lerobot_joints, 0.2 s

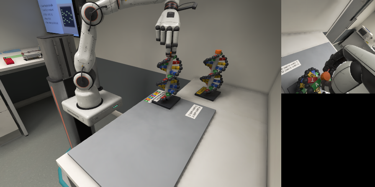R joints -43 10 73 -88 137 50, 501 231 1203, -1 0 -100, 40 -92 0, 26, tips 22 42 177, 34 89 178, 9 89 178, -15 60 80, -31 59 72. Torso joints 446. Base. Camera 819 -453 1373, -52 70 -48, 80 59 -1
{"j1.pos": -42.9, "j2.pos": 10.3, "j3.pos": 73.0, "j4.pos": -87.9, "j5.pos": 136.9, "j6.pos": 49.7, "grip.pos": 19, "thumb_x.pos": 22.0, "thumb_y.pos": 41.8, "thumb_z.pos": 176.5, "index_x.pos": 34.2, "index_y.pos": 89.2, "index_z.pos": 177.9, "middle_x.pos": 9.1, "middle_y.pos": 88.7, "middle_z.pos": 178.1, "ring_x.pos": -14.6, "ring_y.pos": 60.3, "ring_z.pos": 79.6, "little_x.pos": -31.2, "little_y.pos": 59.2, "little_z.pos": 72.2, "t1.pos": 446.5, "forward.pos": 0.0, "left.pos": 0.0, "turn_left.pos": 0.0}

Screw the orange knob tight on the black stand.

{"j1.pos": -43.1, "j2.pos": 3.9, "j3.pos": 80.6, "j4.pos": -77.9, "j5.pos": 120.0, "j6.pos": 49.3, "grip.pos": 22, "thumb_x.pos": 22.0, "thumb_y.pos": 39.8, "thumb_z.pos": 176.6, "index_x.pos": 34.2, "index_y.pos": 92.3, "index_z.pos": 177.9, "middle_x.pos": 9.2, "middle_y.pos": 91.7, "middle_z.pos": 178.1, "ring_x.pos": -14.4, "ring_y.pos": 60.0, "ring_z.pos": 79.6, "little_x.pos": -30.6, "little_y.pos": 59.1, "little_z.pos": 72.1, "t1.pos": 446.5, "forward.pos": -0.1, "left.pos": 0.0, "turn_left.pos": 0.0}
